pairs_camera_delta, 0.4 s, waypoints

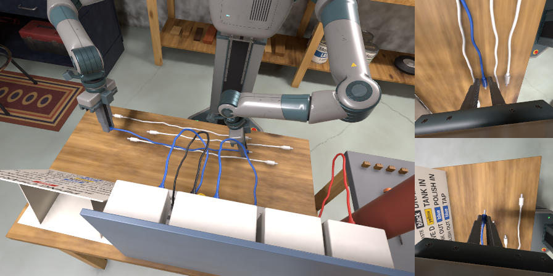R -358 -41 873, -7 70 71, 35 -65 68, 13. L 144 48 949, 28 60 75, 10 -80 60, 26. Base. Camera 800, 6 -59 -80

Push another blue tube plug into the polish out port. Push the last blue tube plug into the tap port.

R: position x=+0 y=+0 z=+0 grip=-13 | L: position x=-1 y=+0 z=+0 rotation rx=+0.0 ry=+0.0 rz=+0.0 grip=-26 | base forward=+0 left=+0 turn_left=+0.0
